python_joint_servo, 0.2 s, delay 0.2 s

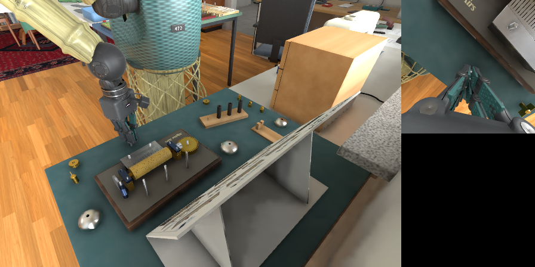R joints 142 47 13 132 -82 -45 18, 530 -323 38, -1 0 -100, 64 -77 0, 4. Torso joints 575. Base. Camera 1069 -358 470, -67 35 -65, 47 88 -1
arm.servo_j([2.477, 0.820, 0.235, 2.296, -1.434, -0.793, 0.321])
arm.gripper.move(0.004)
torso.move(0.575)
base.move(0.000, 0.000, 0.000)

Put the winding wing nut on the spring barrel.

arm.servo_j([2.545, 0.826, 0.243, 2.302, -1.360, -0.839, 0.266])
arm.gripper.move(0.000)
